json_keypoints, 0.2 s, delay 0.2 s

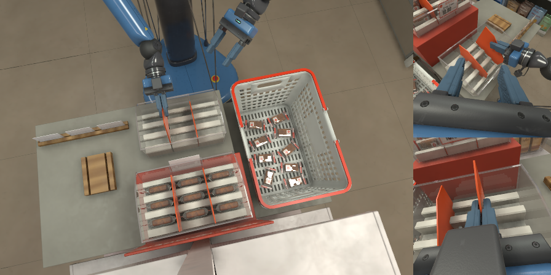R 444 -172 296, 96 -9 -27, -10 -100 0, 7. L 383 38 461, 43 -73 -54, -88 -47 -6, 56. Base. Camera 809 -132 1210, -25 8 -96, 30 95 0
{"right": {"points": [329.0, -160.3, 328.9, 445.2, -158.3, 296.0, 442.6, -184.8, 296.0]}, "left": {"points": [331.6, 124.9, 526.0, 349.2, 19.6, 459.1, 416.1, 55.4, 463.6]}, "base": [0.0, 0.0, 0.000]}

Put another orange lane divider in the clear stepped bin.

{"right": {"points": [339.9, -161.0, 332.7, 452.6, -161.9, 290.6, 450.7, -181.8, 290.5]}, "left": {"points": [331.5, 124.9, 526.0, 349.1, 19.7, 459.2, 416.0, 55.5, 463.7]}, "base": [0.0, -0.1, 0.000]}
